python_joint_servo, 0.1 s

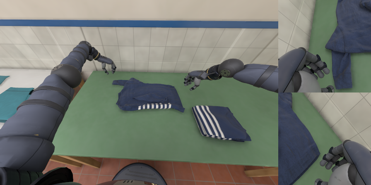R joints 111 58 -115 102 -95 43 -158, 593 -245 136, 6 1 -100, 89 44 6, 28, tips 15 25 124, 21 68 125, 4 69 125, -13 69 122, -28 71 109. L joints 89 20 -75 6 112 -83 -80, 717 308 112, 0 -1 -100, -44 90 -1, 24, tips 15 -27 124, 21 -66 125, 4 -66 125, -13 -67 122, -27 -69 109. Torso joints 608. Head 7 46. Camera 131 10 521, 69 8 -72, 12 -99 0
right.servo_j([1.943, 1.009, -2.007, 1.784, -1.662, 0.750, -2.759])
right.gripper.move(0.028)
right.move_thumb(0.015, 0.025, 0.124)
right.move_index(0.021, 0.068, 0.125)
right.move_middle(0.004, 0.069, 0.125)
right.move_ring(-0.013, 0.069, 0.122)
right.move_little(-0.028, 0.071, 0.109)
left.servo_j([1.552, 0.347, -1.304, 0.113, 1.956, -1.450, -1.390])
left.gripper.move(0.024)
left.move_thumb(0.015, -0.027, 0.124)
left.move_index(0.021, -0.066, 0.125)
left.move_middle(0.004, -0.066, 0.125)
left.move_ring(-0.013, -0.067, 0.122)
left.move_little(-0.027, -0.069, 0.109)
torso.move(0.608)
head.move(0.122, 0.798)

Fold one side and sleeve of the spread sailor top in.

right.servo_j([1.934, 0.985, -2.026, 1.827, -1.639, 0.722, -2.795])
left.servo_j([1.550, 0.352, -1.304, 0.124, 1.956, -1.447, -1.384])
left.move_middle(0.004, -0.067, 0.125)
